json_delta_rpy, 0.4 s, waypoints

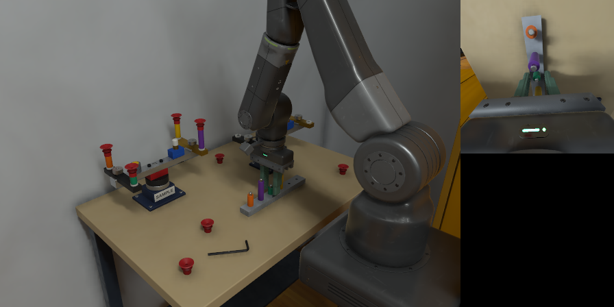R 406 -69 837, 0 0 -100, 100 -1 0, 30. Base. Camera -165 622 1380, 65 -62 -44, -70 -72 -2

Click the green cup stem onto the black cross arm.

{"arm": {"position": {"x": -0.9, "y": 0.6, "z": -2.2}, "rotation": {"roll": 0.0, "pitch": -0.1, "yaw": 0.0}, "grip": 0.00}, "base": {"forward": -0.2, "left": 0.0, "turn_left": 0.0}}
